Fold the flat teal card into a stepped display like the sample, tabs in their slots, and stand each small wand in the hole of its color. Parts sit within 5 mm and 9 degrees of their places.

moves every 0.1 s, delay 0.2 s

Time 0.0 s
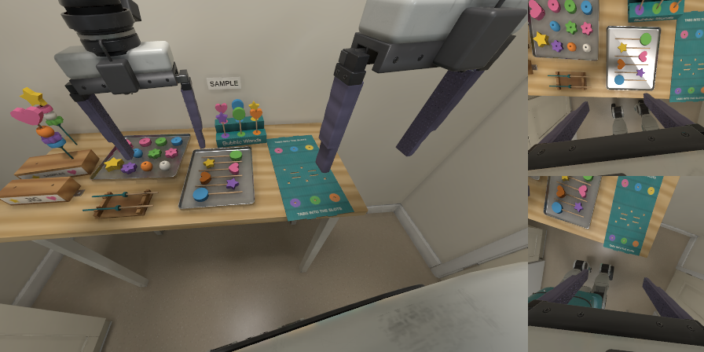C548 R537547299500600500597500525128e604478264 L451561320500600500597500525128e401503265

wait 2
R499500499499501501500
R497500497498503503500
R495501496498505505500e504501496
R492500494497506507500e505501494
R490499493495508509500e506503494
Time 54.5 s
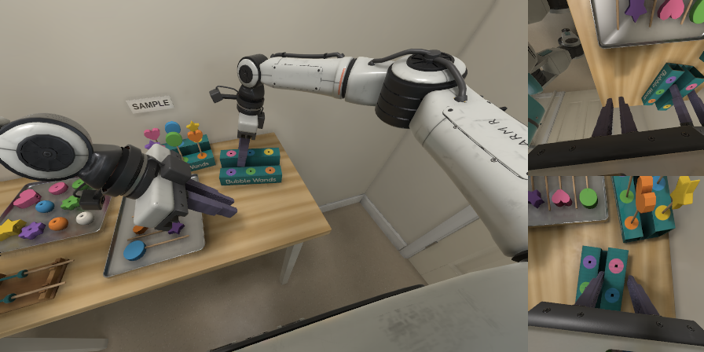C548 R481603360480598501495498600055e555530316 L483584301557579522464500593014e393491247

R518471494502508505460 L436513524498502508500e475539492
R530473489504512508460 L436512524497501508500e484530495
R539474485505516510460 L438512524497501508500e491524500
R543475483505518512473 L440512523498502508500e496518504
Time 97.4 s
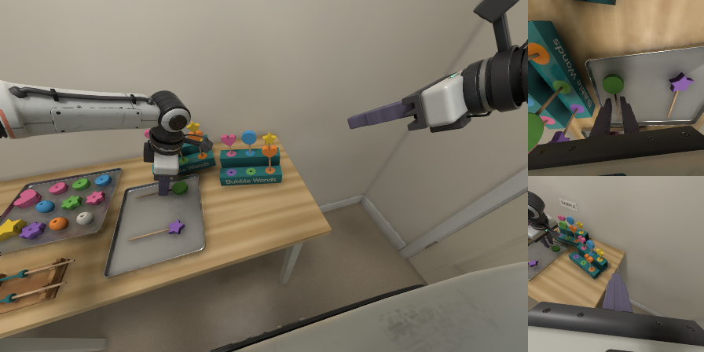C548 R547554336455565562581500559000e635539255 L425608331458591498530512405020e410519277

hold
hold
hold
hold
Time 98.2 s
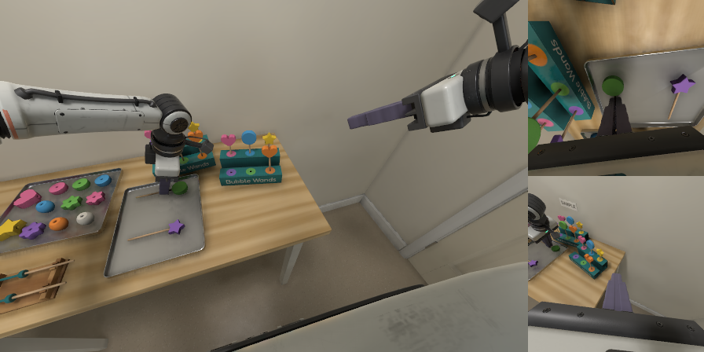C548 R547554335455565562581500559000e635539255 L425609331458591498530512405003e411519277

L505474501505497499500
L511472501511494498500
L520475503519489497500
L528480504526485495500e496479489
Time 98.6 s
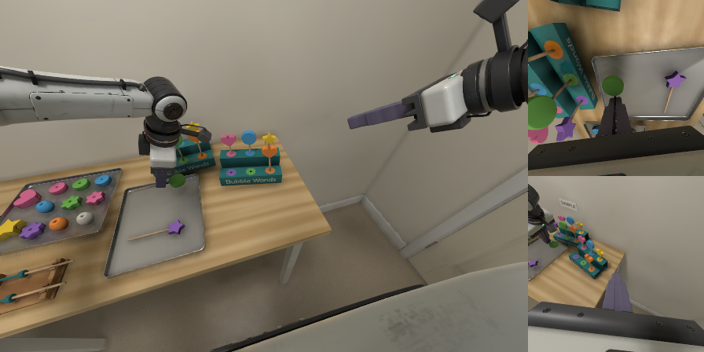C548 R547554335455565562581500559000e635539255 L427599331459591502533517407003e409515275

L533483505529483492500e497480489
L535483506530483489500e500484492
L536484507529483486500e502488495
L537484508528484484500
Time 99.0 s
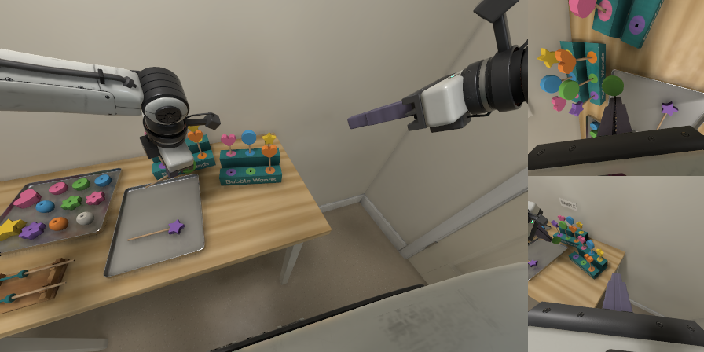C548 R547554336455565562581500559000e635539255 L439590333464588530555546430003e407506270

L538485508528485482500
L539486508527485480500
L540487507526487478500
L540488507526488477500
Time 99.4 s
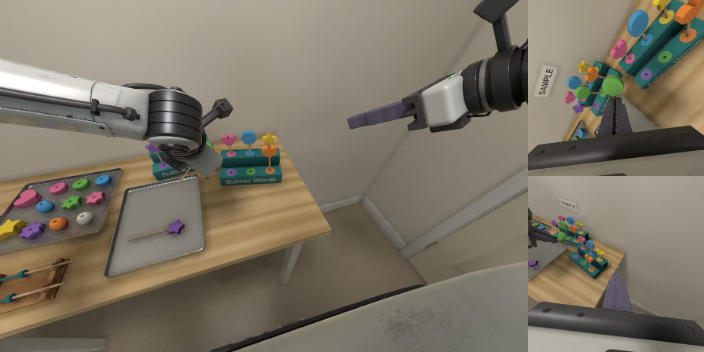C548 R547554336455565562581500559000e635539255 L456583336474576559580552469003e409502270

L541489506525490475500e516515514
L541490505523492474500e518519515
L538493505520494476500e518523516
L533497506516496480500e519525515
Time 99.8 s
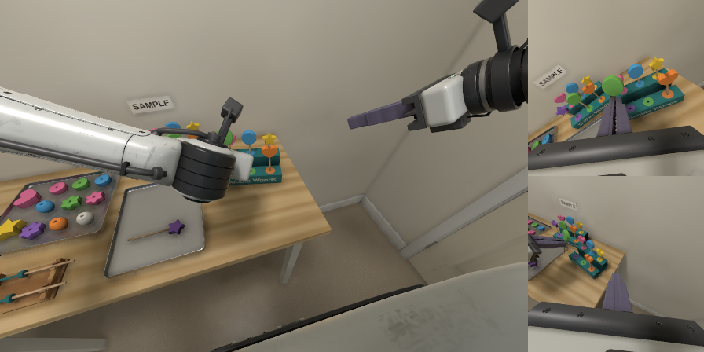C548 R547554335455565562581500559000e635539255 L474578339486556582597525499003e415507275

L523503509510498488500e517520511
L515508511504499495500e514512507
L510508511501500499500
L507507509
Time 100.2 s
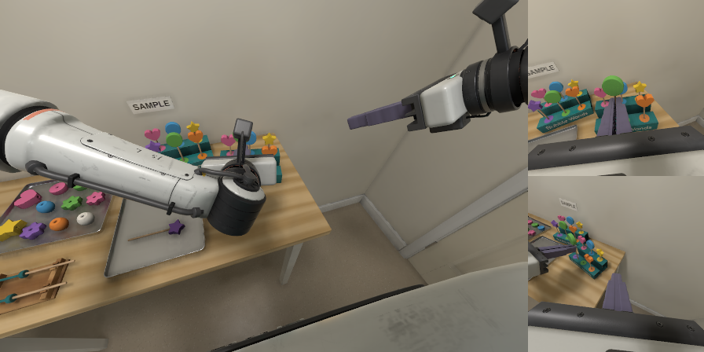C548 R547554336455565562581500559000e635539255 L487578342493541591600500508003e423517281

hold
L501501501
hold
hold
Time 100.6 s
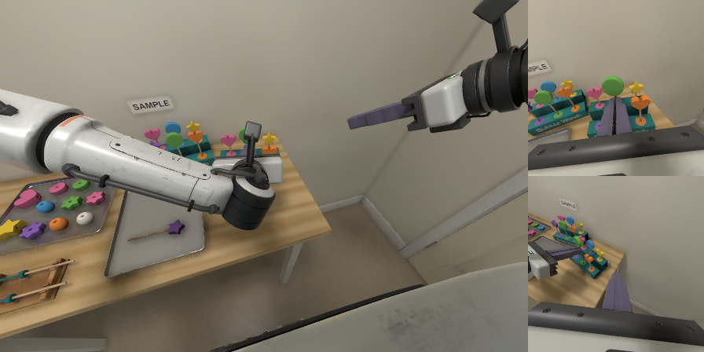C548 R547554336455565562581500559000e635539255 L490580345493541591600500507003e427519283

L499501500501496500500
L499502499501492500500
L501502498500490500500
L501503498500490500500
L500505499501493500500
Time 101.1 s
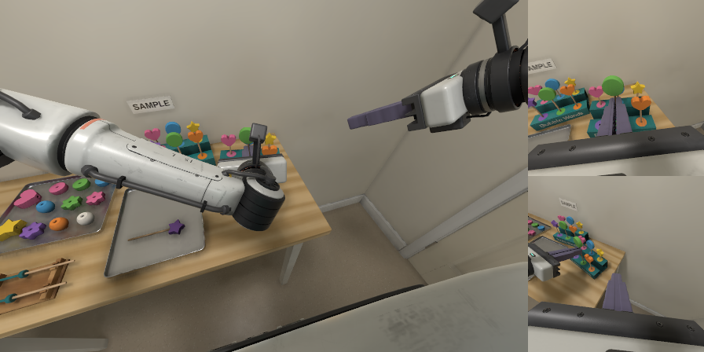C548 R547554336455565562581500559000e635539255 L489581345486540590599500515003e430521283

L500506500501497500500
L500509500
L500511500e504505501
L500516500e505506501
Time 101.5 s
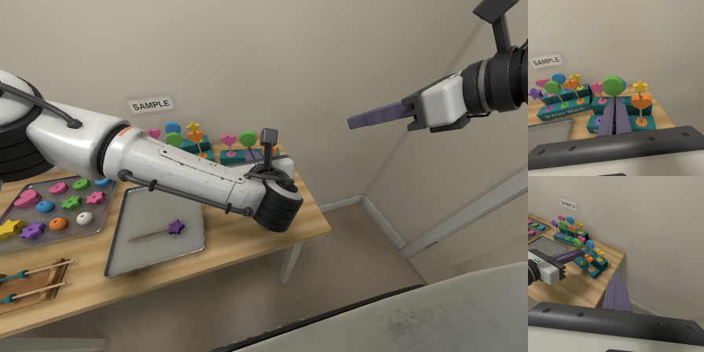C548 R547554336455565562581500559000e635539255 L490583345478540589597500524003e436524285

L500520500
L500517500
L500511500
L500506499
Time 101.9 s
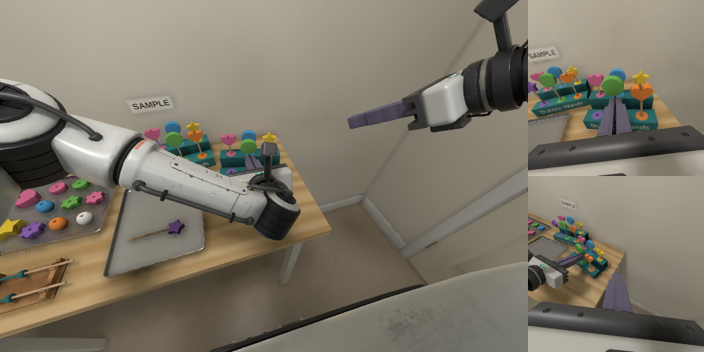C548 R547554335455565562581500559000e635539255 L490590345478540589597500524003e438527285

hold
hold
L500501500499500500517
hold
hold
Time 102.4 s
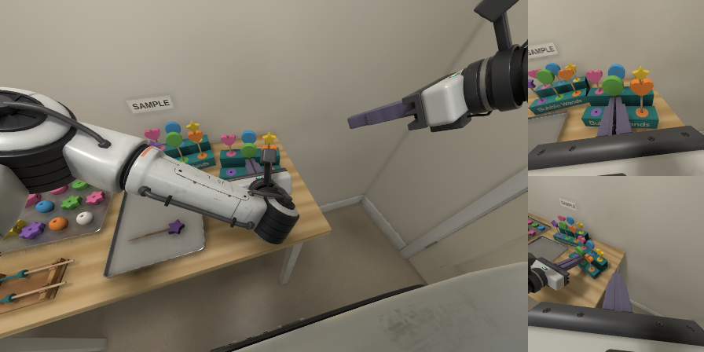C548 R547554336455565562581500559000e635539255 L490593345478540589597499524003e438530286

hold
hold
hold
L500499500
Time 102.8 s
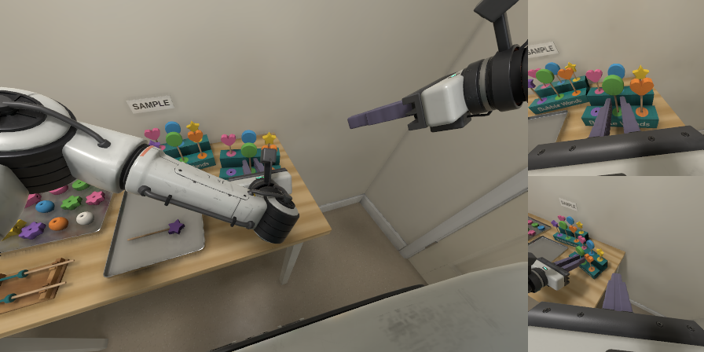C548 R547554335455565562581500559000e635539255 L490593344478540589597500524020e438530286

L501499496
L502499491501500500500
L504496484
L504492479500500501500e504494500
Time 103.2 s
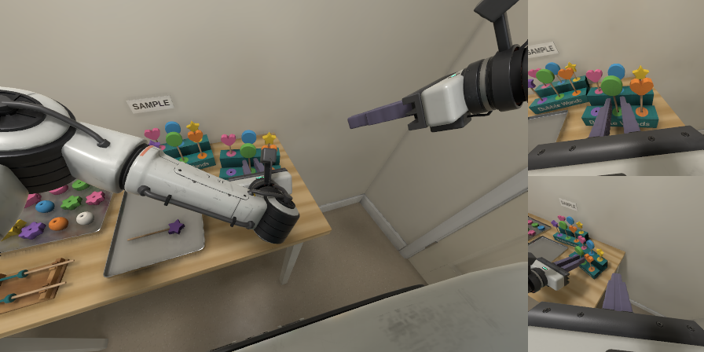C548 R547554335455565562581500559000e635539255 L490593344478540589597500524020e438530286

L497489480496501505500e497486499
L487490484490503510500e488480497
L474498488482504516500e480476494
L465505489476506521500
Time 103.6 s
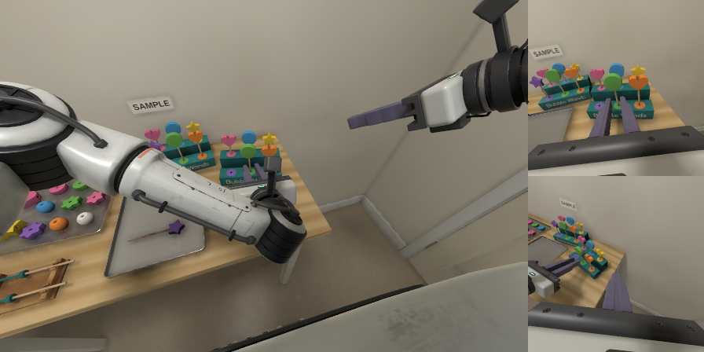C548 R547554336455565562581500559000e635539255 L490590336478541588597503523020e439527286

L462507488474508522500
L462507486473510521500
L463508484471512519500
L464508482471513517500e475486488
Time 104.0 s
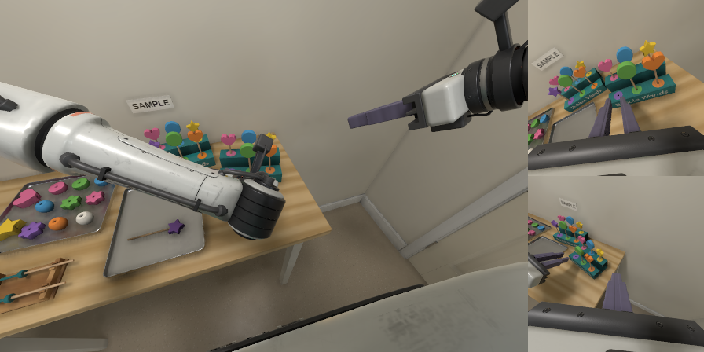C548 R547554335455565562581500559000e635539255 L476590330471561574593536507020e428517282

L465507480471515516500e477488488
L466506478470516514500e478491488
L468505476470517512500
L469504475470518510500
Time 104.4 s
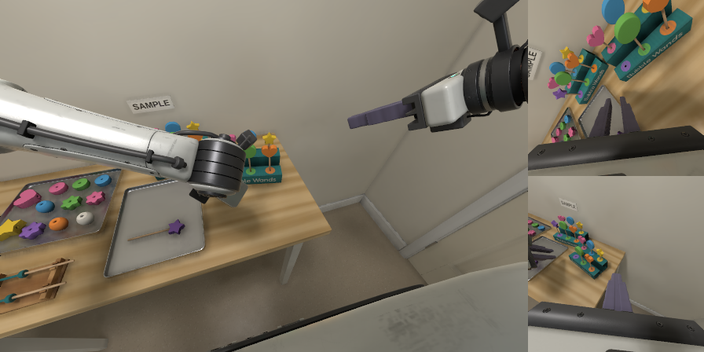C548 R547554336455565562581500559000e635539255 L460594322465579549578554468020e416511277

L470504474470518507500
L471503474469519505500
L473502474470520503500
L476502475472518501500
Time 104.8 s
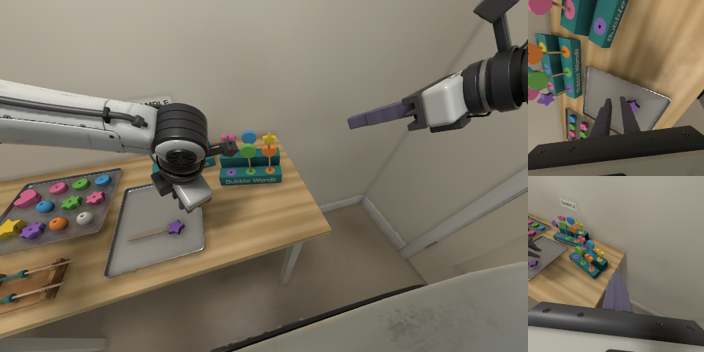C548 R547554335455565562581500559000e635539255 L446596311462590520556540427020e406510272

L482505481478514500500
L489509488486509500500
L494508494494504501500
L498505499
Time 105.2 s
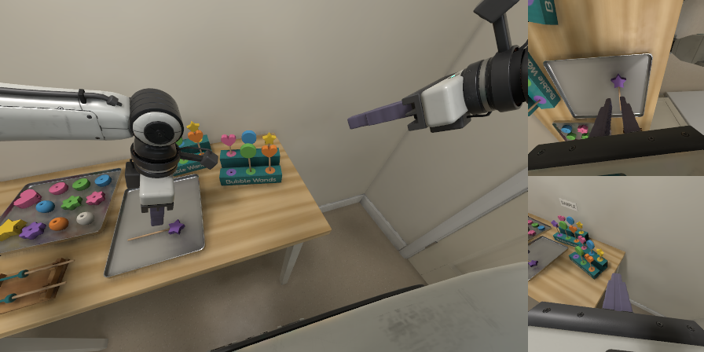C548 R547554336455565562581500559000e635539255 L436597301462592492533506406020e400514269

hold
L501501500500500500500
L500500500
hold
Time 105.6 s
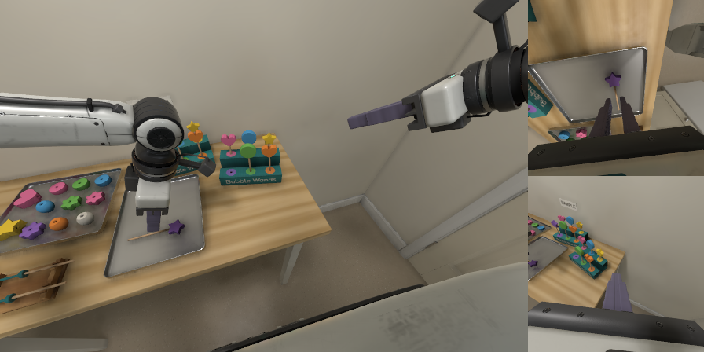C548 R547554336455565562581500559000e635539255 L435600299461591488530501404020e400515270

hold
L500502500
L501506500
L501510500
L501513500e503503503
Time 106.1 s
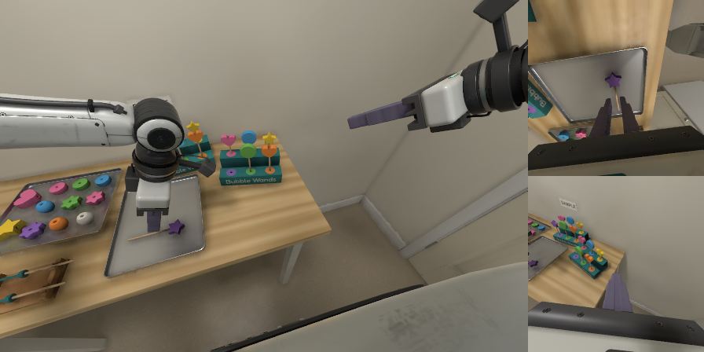C548 R547554336455565562581500559000e635539255 L435600299461591488530500404020e400516270

L500514500
L500513500
L500511500
L500509500
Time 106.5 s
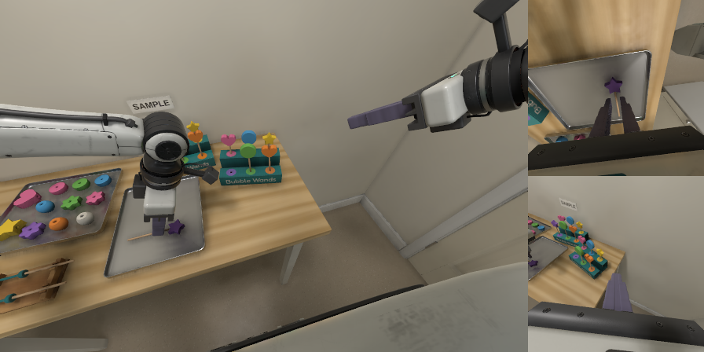C548 R547554336455565562581500559000e635539255 L435606299461591488530500405020e401518271

hold
L500502500500500500480
hold
hold
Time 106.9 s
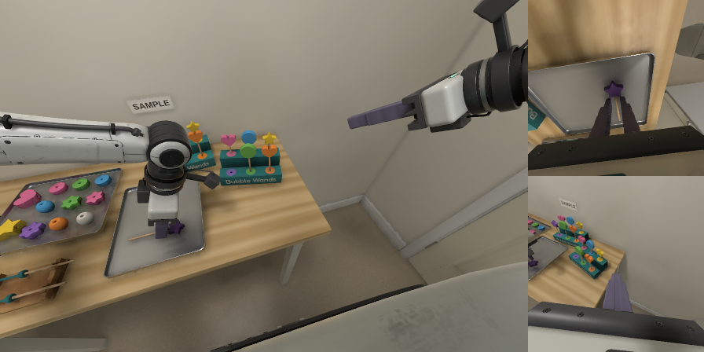C548 R547554336455565562581500559000e635539255 L435609299461591488530500405020e401520272

hold
hold
hold
hold
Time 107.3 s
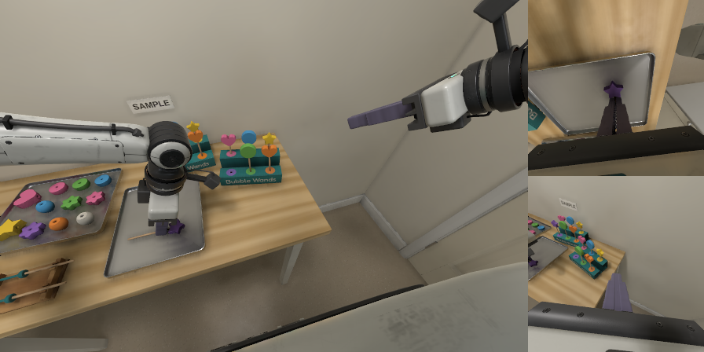C548 R547554336455565562581500559000e635539255 L435609299461591488530500405003e401520272

L500498500
L500495500
L500489500
L501482501
L503476505505497500500
L505475511511493500500
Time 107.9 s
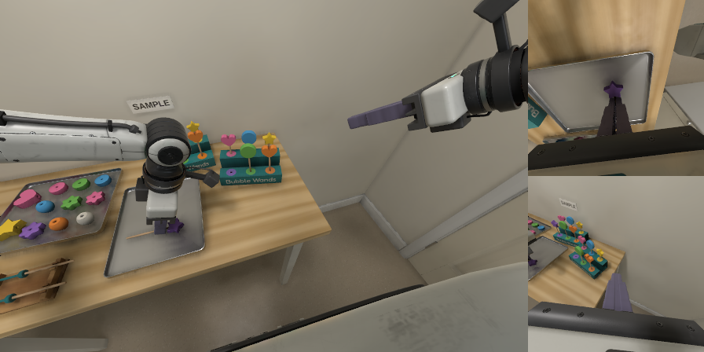C548 R547554336455565562581500559000e635539255 L435607299461591488530500404003e401519271

L509482520519489498500
L512490529526485497500e500487495
L515492532530483495500
L518491532531483493500
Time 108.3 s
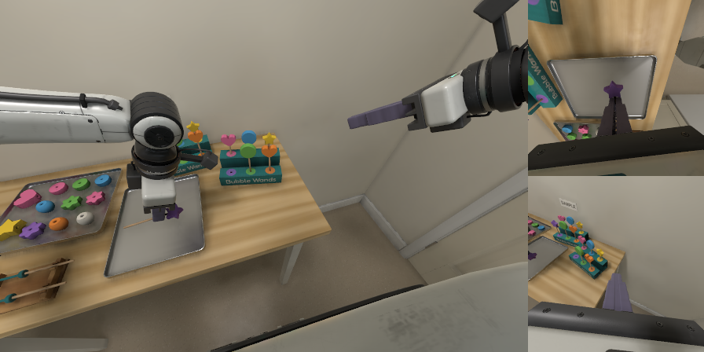C548 R547554336455565562581500559000e635539255 L437597305463593500539516409003e400513269

L519489530530483490500
L520488529530483487500
L521486528529484484500
L522485527528485483500
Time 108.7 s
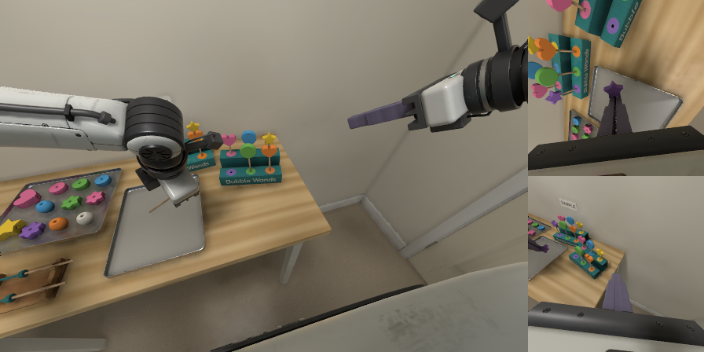C548 R547554336455565562581500559000e635539255 L445593318468589533563546438003e401510268

L523485524528486481500
L525484522527488479500e502510505
L525482519526489477500
L525482516525491476500
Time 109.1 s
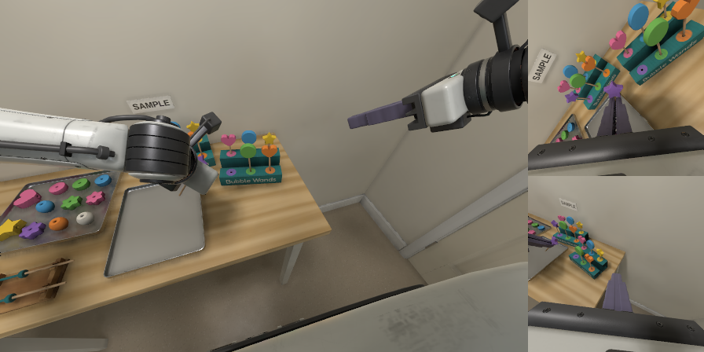C548 R547554336455565562581500559000e635539255 L455586330477574563586546477003e401513269

L525484514524493476500
L524486512521494478500e506523510
L520494511514497485500e509516509
L515502512507499492500
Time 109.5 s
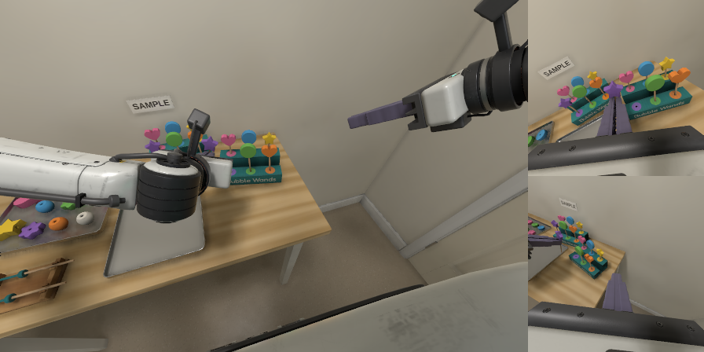C548 R547554336455565562581500559000e635539255 L466579338489551585599516503003e402521273

L512507512
L509508510
L505505506
L502502502
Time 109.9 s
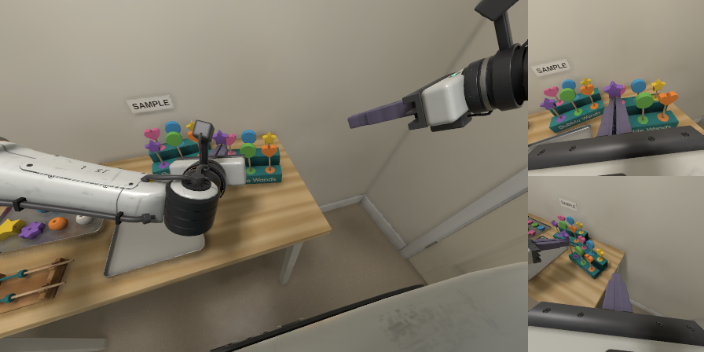C548 R547554335455565562581500559000e635539255 L473578343494541591600500507003e406527276

hold
L500500500
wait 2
L500501500
L500502500
L500503499
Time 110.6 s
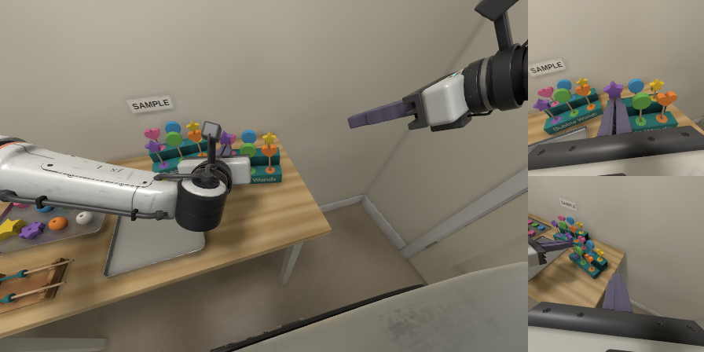C548 R547554336455565562581500559000e635539255 L475580344494541591600500507003e408528277

L500503499501500499500
L500504499
L500507499
L500509500
